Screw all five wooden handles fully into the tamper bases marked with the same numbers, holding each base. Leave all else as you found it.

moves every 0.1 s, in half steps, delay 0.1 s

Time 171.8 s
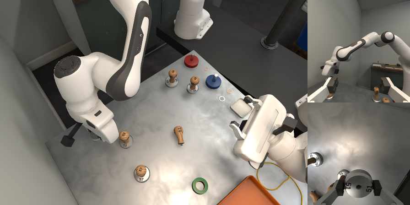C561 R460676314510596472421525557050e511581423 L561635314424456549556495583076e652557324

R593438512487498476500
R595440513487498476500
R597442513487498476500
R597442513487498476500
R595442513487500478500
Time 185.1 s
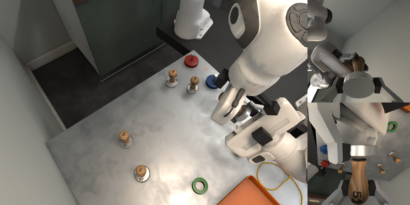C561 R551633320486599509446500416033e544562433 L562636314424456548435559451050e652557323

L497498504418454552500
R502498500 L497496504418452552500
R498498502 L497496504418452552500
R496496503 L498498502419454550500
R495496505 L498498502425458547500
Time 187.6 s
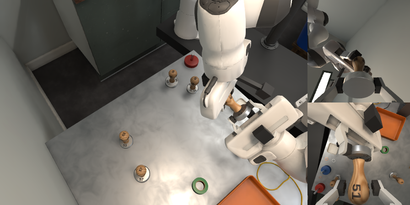C561 R552633320530593480446500416046e543556446 L561635314424457548438571467050e652557325

R502496498480500467500 L500500500579546450500
R502496498480500467500 L500500500579546450500
R502496498480500467500 L498498500581546450500
R502498498480500467500 L500498500582546448500
R502498498480500467500 L500500500580546448500
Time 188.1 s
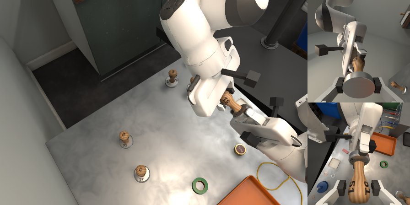C561 R553632319559572463446500416046e542555448 L561636314424456548492579560050e652557324

R502496500480500469500 L500500500579546450500
R500496498480500469500 L500498500581546450500
R502496498477498473500 L500498500581546450500
R500498500460480499500 L500498500581546450500
R500500500438464528500 L500500500581546450500
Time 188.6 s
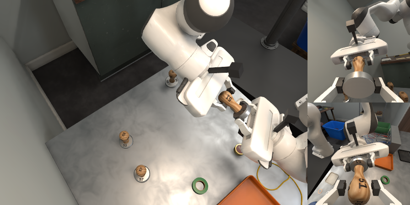C561 R554631319575545452449494414046e540556447 L561636314424456548552504585050e652557324

R500500500430460543500 L500500500579546450500
R500500500429460545500 L500500502579546450500
R500498500427458545500 L500498502581546450500
R500500500430458543500 L500498500579546450500
R500502500434462542500 L500500500575544452500
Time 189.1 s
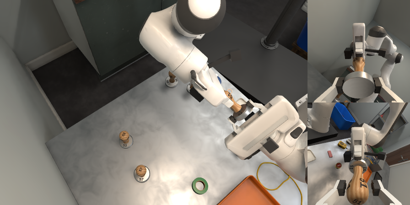C561 R553631319576544452499427432046e539556447 L561636314424456548560424526050e652557324

R502500500440466538481 L500500500568538457500
R502500502460478525500 L500498500544524472500
R500500500483490510500 L500498500520510489500
L500498500506504497500
R498500500504502497500 L498500500496498503500
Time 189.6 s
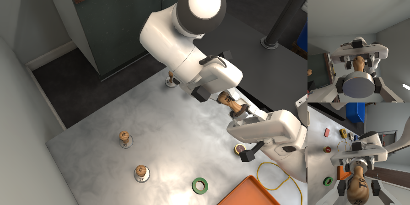C561 R554631319576544452531411467046e539556447 L561635314424456548537410477050e652557324

R500498500535520478500 L500500500465480522500
R502498500568538459500 L500500500434462542500
R502500500579546450500 L500500500421454550500
R500500500582546448500 L500500500419454550500
R500500500582546448490 L500500500419454550500
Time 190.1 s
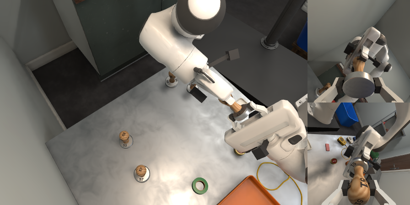C561 R553631319576544452496429429033e539556447 L561635314424456548560424525050e652557324

R500500500581546450500 L500500500419454550500
R500500502581546450500 L500500500418454552500
R500500500581546450500 L500500500418454552500
R500500500582546448500 L498500500419454550500
R500498500582544448500 L500498500419454550500
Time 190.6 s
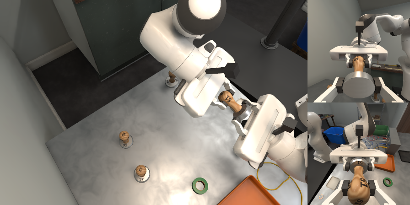C561 R554631319575544451438522425033e540556447 L561636314424456548548513587050e652557324

R502498500582544448500 L500498500419454550500
R502500500582544448500 L500500500418456552500
R502500500582544448500 L500500500418456552500
R500500500582544448500 L500500500421454550500
R502498500582546448500 L500500500421454550500
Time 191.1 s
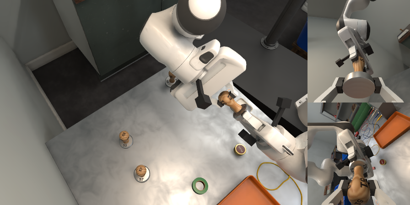C561 R554631319576544452450586500033e540556447 L561635314424456548486583554050e652557324

R500498500582546448500 L498500500419454550500
R500498500580546448500 L498500498418454552500
R502498500580546448500 L500500500418454552500
R502500500580546448500 L500502500421452550500
R502500500580546448500 L500502500421452550500
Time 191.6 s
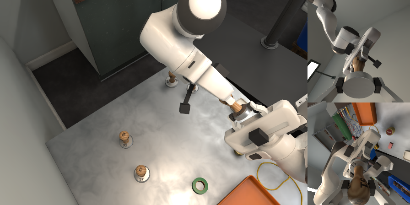C561 R554631319575544451511564576033e540556447 L561635314425456549437571467050e652557324

R500498500582546448500 L498500500419454550500
R500498500579546450500 L498500500421454550500
R502498500575542452500 L500500500423456548500
R502500500568538457512 L500500500432460541500
R502500500544524472500 L500500500456474526500
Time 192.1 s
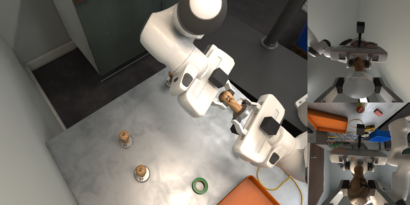C561 R554631319575544451561482577033e540556447 L561635314424456548450491414050e652557324

R500498502520510487500 L500500500480490513500
L498500498493498505500
R500498500500500498500
L500498500500500500500
hold
